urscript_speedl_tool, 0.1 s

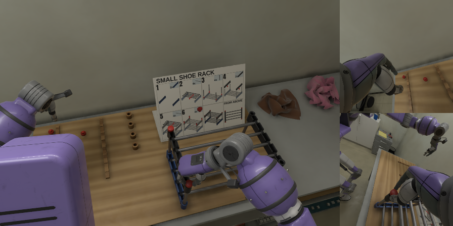R 84 736 324, 2 100 -2, -99 2 14, 9, tips 17 30 124, 16 62 126, 6 45 63, -10 43 56. L -406 718 572, 0 100 0, 57 0 -82, 21, tips 15 -21 124, 15 -72 125, 7 -43 74, -10 -40 66. Base. Camera 982, 2 77 63, 100 -3 0

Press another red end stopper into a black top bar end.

speedl(in_tool([0.000, 0.000, 0.000, 0.00, 0.00, 0.00]), a=5) # right
rq_move(255) # right
set_thumb([0.000, 0.000, 0.000]) # right
set_index([0.000, 0.000, 0.000]) # right
set_middle([0.000, 0.000, 0.000]) # right
set_ring([0.000, 0.000, 0.000]) # right
speedl(in_tool([0.000, 0.000, 0.000, 0.00, 0.00, 0.00]), a=5) # left
rq_move(199) # left
set_thumb([0.000, 0.000, 0.000]) # left
set_index([0.000, 0.000, 0.000]) # left
set_middle([0.000, 0.000, 0.000]) # left
set_ring([0.000, 0.000, 0.000]) # left
set_base([0.000, 0.000, 0.00])
